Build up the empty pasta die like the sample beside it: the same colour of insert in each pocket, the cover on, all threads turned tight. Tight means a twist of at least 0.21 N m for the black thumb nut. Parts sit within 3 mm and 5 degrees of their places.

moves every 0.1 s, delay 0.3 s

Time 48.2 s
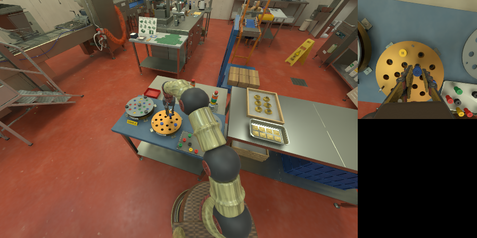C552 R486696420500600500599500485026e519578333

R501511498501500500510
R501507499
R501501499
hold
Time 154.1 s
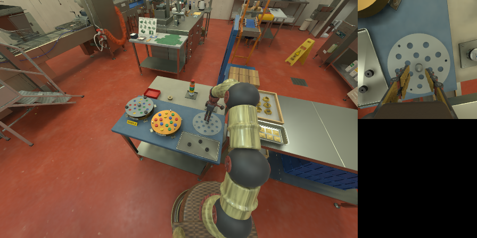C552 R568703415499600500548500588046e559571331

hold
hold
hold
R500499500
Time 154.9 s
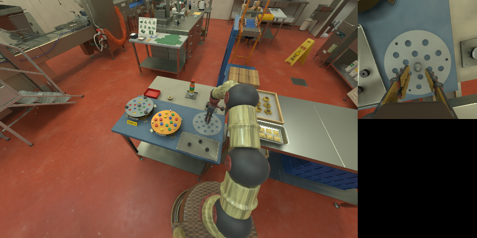C552 R569706415500600500548500588046e560573332

R501508500
R502517500
R501522500
R500520500
R500517498
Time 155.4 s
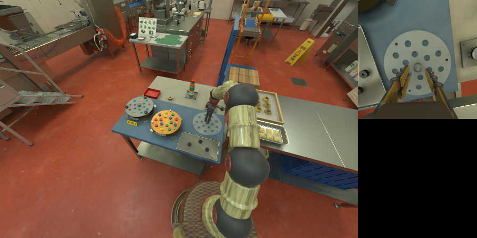C552 R569707416500600500548500588046e560574333

R500514498
R500507499
R500501499
hold
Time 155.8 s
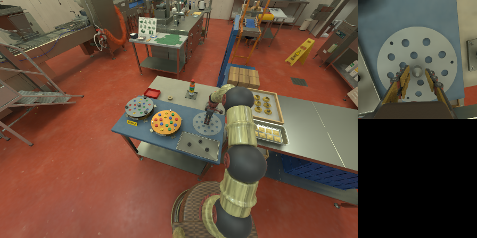C552 R570717415500600500548500588046e560579336

R501498499500500500474
hold
R500499499
hold
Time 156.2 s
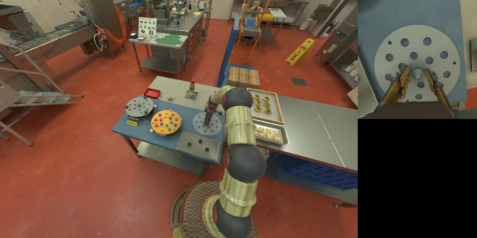C552 R570719415500600500548500588046e560580337

hold
hold
hold
hold
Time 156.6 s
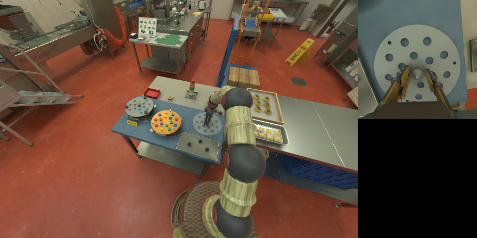C552 R570719415500600500548500588041e560581337

hold
hold
hold
hold
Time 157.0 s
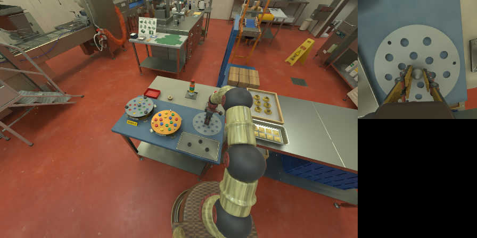C552 R570719415500600500548500588031e560581337

R499488499
R497477499
R492462500
R484453499
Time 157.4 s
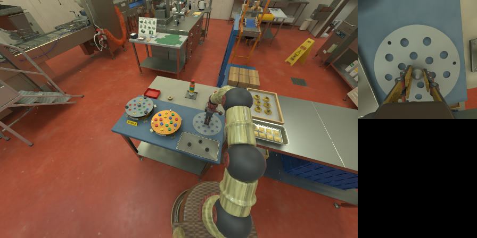C552 R570719415500600500548500587030e560581337

R474454498
R466461498
R460471498
R458476499
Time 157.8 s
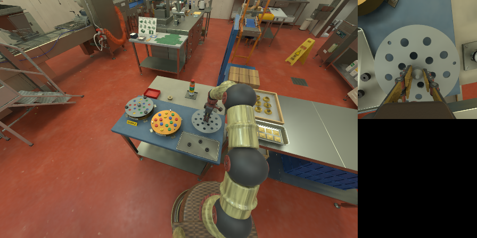C552 R564705415500600500548500587030e558573332

R456480498
R455483498
R454487497
R453491497
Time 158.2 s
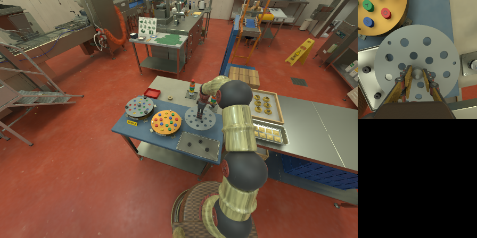C552 R548694414500600500548500587030e550566327

R453493497
R454494497
R454495497
R454495497
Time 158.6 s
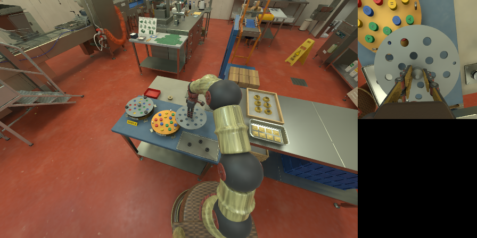C552 R527691414501600500548500587030e540565326

R454496497
R454496497
R454498497
R455498497
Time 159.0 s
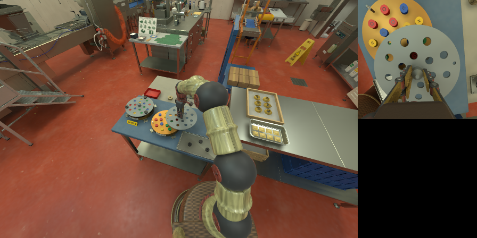C552 R507691413501600500548500587030e531566326

R458500497
R463500497
R474502497
R485502498
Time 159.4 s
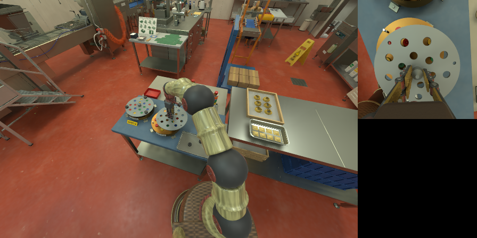C552 R487692412501600500548500587030e521570326

R495501499
hold
hold
R501495498
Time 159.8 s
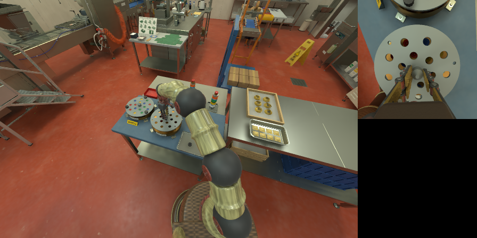C552 R477695412501600500548500588030e515574327

hold
hold
hold
R502494498
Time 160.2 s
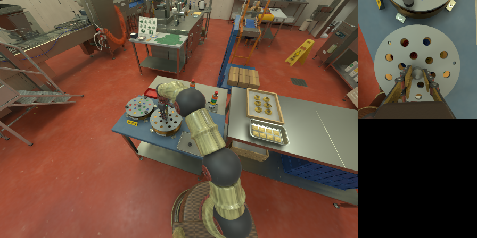C552 R476695412500600500548500588030e515574327

hold
hold
hold
hold
R501499500
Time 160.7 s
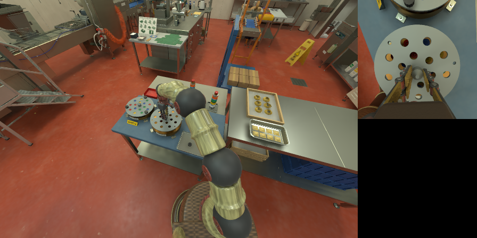C552 R477694412500600500548500588030e515574327

R502503500
R502505500
R502505499
R501505499
R501505498
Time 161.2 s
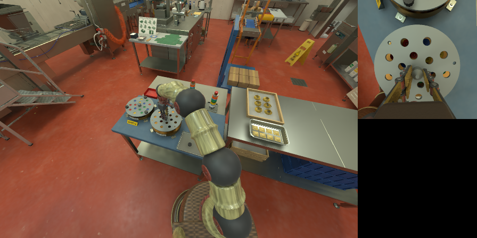C552 R477696412500600500548500588030e515575328

R501505499
R501505499
hold
hold
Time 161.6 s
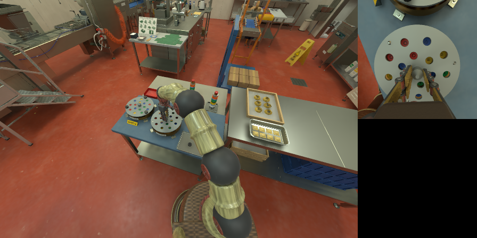C552 R477700412500600500548500588030e514577329

R501501498500500500515
hold
hold
hold
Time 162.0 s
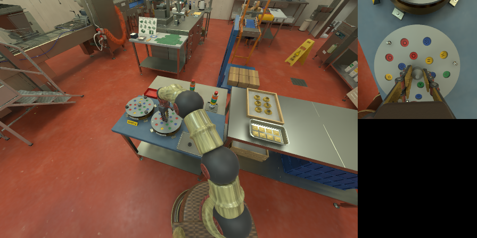C552 R477702413500600500548500588030e514578330

hold
hold
R503496498
R510490494500498500500
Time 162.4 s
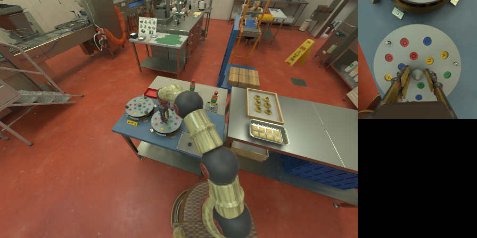C552 R477703413500600500548500588046e513579330

R518484488500497500500
R530484480501495501500
R541488474500493500494
R547492471500492500500
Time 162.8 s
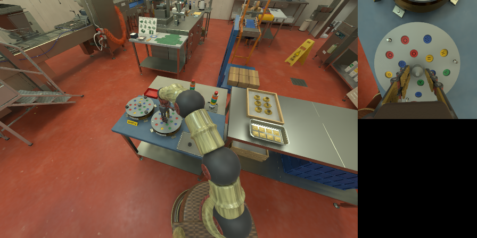C552 R479701411501600500547500588045e515577329

R547495471499492500500
R546498471499492499500
R546498471499492499500
R546499470500492499500
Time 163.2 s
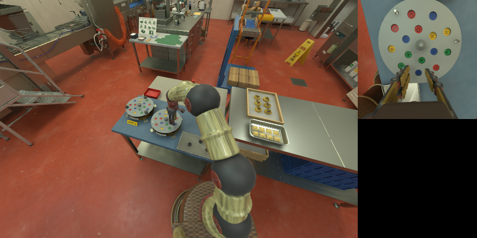C552 R496697400499600501537499593045e523565322

R546498470500492499500
R546499470499492499500
R547501471499493499500
R547504472500493499500
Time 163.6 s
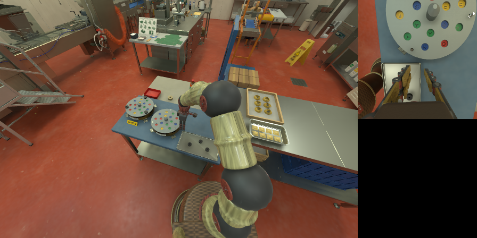C552 R515697388500600501526499597039e533557314

R545507471500492499500
R542514472499493499500
R537520476499494499500
R525521485500496500500
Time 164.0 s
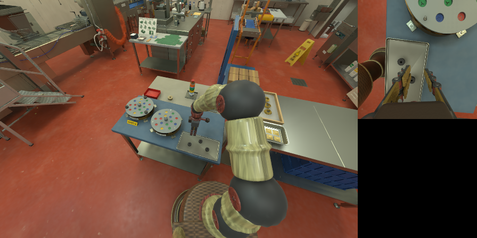C552 R535699375500600501514499599039e542552306

R513518493500498500500
R505511497
hold
hold
